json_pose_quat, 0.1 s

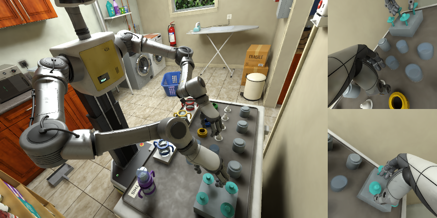R 769 -219 132, 0 0 -100, 100 4 0, 53, tips 13 16 134, 25 85 135, 6 85 135, -11 86 132. L 695 23 94, -1 -2 -100, -88 48 0, 49, tips 13 -18 134, 25 -83 136, 6 -83 136, -11 -82 132. Base. Camera 841 -505 658, -48 64 -60, 85 49 -16
{"right": {"position": [0.769, -0.219, 0.132], "rotation": [0.000, -0.693, -0.721, 0.001], "gripper": 0.053, "thumb": [0.013, 0.016, 0.134], "index": [0.025, 0.085, 0.135], "middle": [0.006, 0.085, 0.135], "ring": [-0.011, 0.086, 0.132]}, "left": {"position": [0.695, 0.023, 0.094], "rotation": [0.007, 0.511, -0.860, 0.005], "gripper": 0.049, "thumb": [0.013, -0.018, 0.134], "index": [0.025, -0.083, 0.136], "middle": [0.006, -0.083, 0.136], "ring": [-0.011, -0.082, 0.132]}, "base": [0.000, 0.000, 0.000]}

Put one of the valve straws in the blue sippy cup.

{"right": {"rotation": [0.001, -0.693, -0.721, 0.000], "ring": [-0.011, 0.087, 0.132]}, "left": {"position": [0.727, 0.052, 0.075], "rotation": [0.002, 0.594, -0.804, 0.004], "gripper": 0.043, "thumb": [0.013, -0.021, 0.134], "index": [0.025, -0.081, 0.135], "middle": [0.006, -0.082, 0.136], "ring": [-0.011, -0.082, 0.131]}}
